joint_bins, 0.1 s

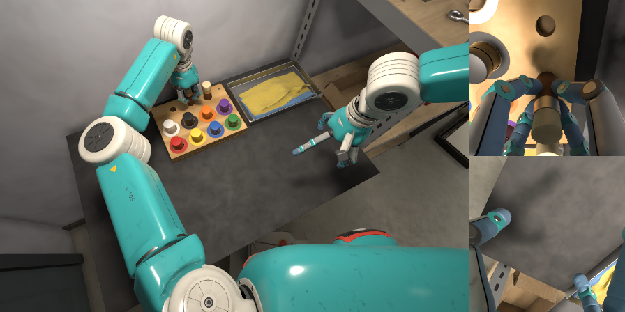R joints 137 26 -115 101 138 -54 55, 370 1 171, 1 0 -100, 95 30 1, 92, tips 0 -53 123, 96 0 108, 0 52 123, -96 0 109. L joints 67 52 -48 64 -104 96 93, 581 382 72, 1 -1 -100, 31 95 -1, 17, tips 0 15 123, 16 0 123, 0 -15 123, -15 0 123. Torso joints 398. Base. Camera 122 248 642, 41 -3 -91, 2 -100 4

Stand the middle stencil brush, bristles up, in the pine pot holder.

128 128 128 128 128 128 128 187 128 128 128 128 128 128 128 128 128 128 128 128 127 128 128 128 128 127 128 6 128 128 128 128 128 128 128 128 128 128 128 128 128 128 128 128
